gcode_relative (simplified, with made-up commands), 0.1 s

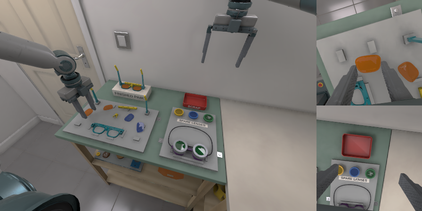R 722 -65 267, 0 0 -100, 0 -100 0, 128. L 464 489 45, 0 0 -100, 99 -11 0, 50. Base. Camera 134 27 520, 69 21 -69, 30 -96 0

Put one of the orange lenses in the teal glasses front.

T2 G91 G1 X-6.1 Y-15.7 Z0.0 A-0.1 B0.1 C-7.9 S47.1
